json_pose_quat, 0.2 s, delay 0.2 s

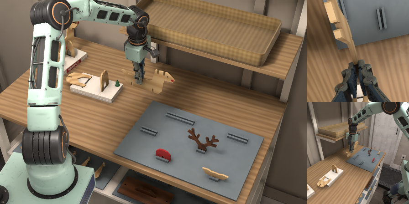R 576 -115 1004, 8 0 -100, -98 19 -8, 5. Base. Camera -719 -496 2085, 72 18 -67, 25 -97 0
{"arm": {"position": [0.576, -0.115, 1.004], "rotation": [0.030, -0.637, 0.770, -0.026], "gripper": 0.005}, "base": [0.000, 0.000, 0.000]}

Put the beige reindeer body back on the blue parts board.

{"arm": {"position": [0.570, -0.225, 0.948], "rotation": [0.036, -0.629, 0.776, -0.042], "gripper": 0.000}}
